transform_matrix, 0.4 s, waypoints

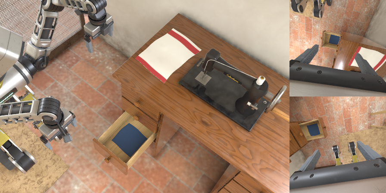R 465 20 936, 0 0 -100, 0 -100 0, 110. L 310 400 1013, 0 0 -100, 0 100 0, 110. Camera 951 -163 2006, -29 42 -86, 77 63 5
right matrix: 1.000 -0.001 0.000 0.465 -0.001 -1.000 0.000 0.020 0.000 0.000 -1.000 0.936; gripper: 0.110
left matrix: -1.000 0.000 0.000 0.310 0.000 1.000 0.000 0.400 0.000 0.000 -1.000 1.013; gripper: 0.110

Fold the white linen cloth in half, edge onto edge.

right matrix: 1.000 -0.001 0.000 0.465 -0.001 -1.000 0.000 0.020 0.000 0.000 -1.000 0.945
left matrix: -1.000 0.000 0.000 0.310 0.000 1.000 0.000 0.400 0.000 0.000 -1.000 1.022
